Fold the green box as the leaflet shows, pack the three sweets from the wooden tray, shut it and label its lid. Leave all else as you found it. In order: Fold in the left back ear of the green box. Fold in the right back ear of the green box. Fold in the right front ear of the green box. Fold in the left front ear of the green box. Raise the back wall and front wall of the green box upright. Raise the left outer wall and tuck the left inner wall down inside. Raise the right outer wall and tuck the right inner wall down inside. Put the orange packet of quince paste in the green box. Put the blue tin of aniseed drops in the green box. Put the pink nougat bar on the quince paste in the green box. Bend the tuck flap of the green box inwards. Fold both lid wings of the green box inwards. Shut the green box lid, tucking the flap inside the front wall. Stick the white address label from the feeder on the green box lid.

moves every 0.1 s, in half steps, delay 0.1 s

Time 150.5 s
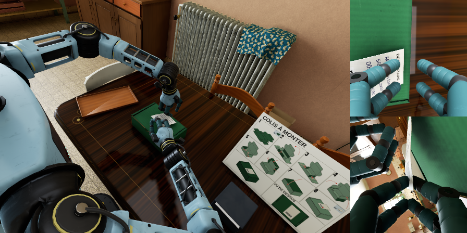C546 R502646381464519591471591470000t518495630i519505631m481504630r481494630e535609261 L518647404515598515568479570022t518519631i519481631m481481631r481519631e436576408

hold
hold
hold
R496502499490500507500 L499512496497500503500
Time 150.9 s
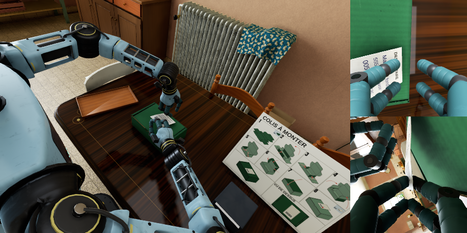C546 R501646381462519590472591469000t518495630i519505631m481504630r481494630e535607261 L518647404515598515568479570022t518519631i519481631m481481631r481519631e436576408

R496506499482500516500 L500524494493500506500
R496510499473500522500 L502534491492500509500
R498512499470500526500 L502536491492500507500
R498514499470500526500 L500532492
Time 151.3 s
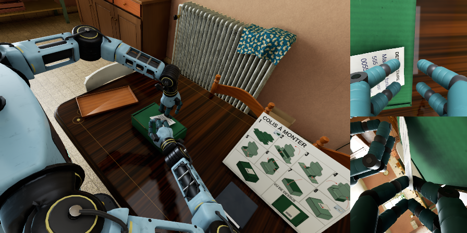C546 R501648381460524588465585461000t518495630i519505631m481504630r481494630e537604263 L518651403512599512569483571022t518519631i519481631m481481631r481519631e437578407

R498514499472500525500 L498526494497500503500
R498510499478500519500 L498520499
L498518499
L498516499
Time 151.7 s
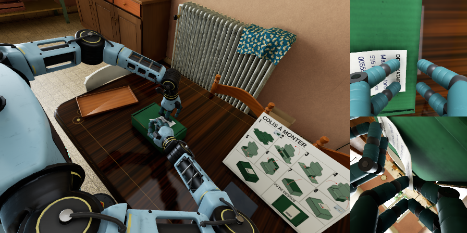C546 R500650381456531584454573450000t518495630i519505631m481504630r481494630e539597268 L518655402510599510569486571022t518519631i519481631m481481631r481519631e439581406

L498514499
hold
L500510500
hold
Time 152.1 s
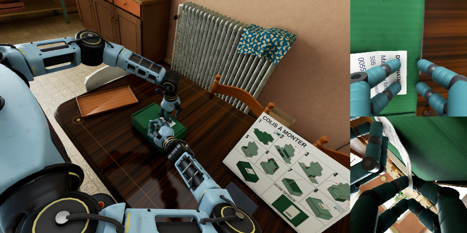C546 R500650381456532584454572448000t518495630i519505631m481504630r481494630e540595269 L518656402510599509569486571021t518519631i519482630m481482630r481519631e439582405

Li500498501
hold
Rt500522487 Lm500498501
hold
Li500497501
Rt500517491i500470479m500473482r500526483
Rt500506497i500489494m500490495r500510495 Li500497502m500498502
Rt500499500i500501500m500501500r500499500
